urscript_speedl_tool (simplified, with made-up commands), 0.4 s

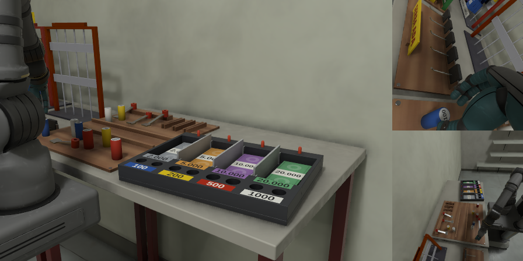R -460 249 1028, 1 100 0, -23 0 97, 33, tips 12 16 105, 18 62 105, 3 62 105. Base. Camera 324, 0 29 96, 100 1 0

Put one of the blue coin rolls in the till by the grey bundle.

speedl(in_tool([-0.001, -0.004, 0.001, 0.00, 0.00, 0.00]), a=5)
rq_move(149)
set_thumb([0.000, 0.000, 0.000])
set_index([0.000, 0.000, 0.000])
set_middle([0.000, 0.000, 0.000])
set_base([0.000, 0.000, 0.000])
